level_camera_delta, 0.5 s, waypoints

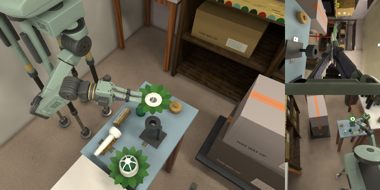R -26 632 447, 99 13 -10, 13 -99 -1, 3. Base. Camera 1669, -1 81 59, 100 1 0

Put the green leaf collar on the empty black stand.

R500500500500500500497 B498487492
